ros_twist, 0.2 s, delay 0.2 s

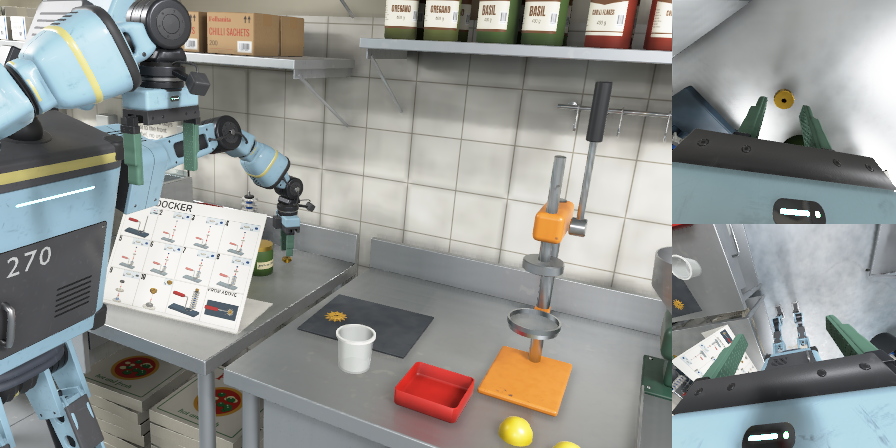R 429 -53 491, 0 0 -100, 0 -100 0, 110. L 146 816 44, -1 0 -100, 74 -67 -1, 46. Base. Camera 1030 -730 684, -40 87 -29, 90 43 5

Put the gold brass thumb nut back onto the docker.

right_twist: {linear: {x: 0.000, y: 0.000, z: 0.000}, angular: {x: 0.00, y: 0.00, z: 0.00}}
right_gripper: {position: 0.110}
left_twist: {linear: {x: 0.000, y: -0.001, z: -0.051}, angular: {x: 0.00, y: 0.00, z: 0.00}}
left_gripper: {position: 0.046}
cmd_vel: {linear: {x: 0.000, y: 0.000}, angular: {z: 0.00}}
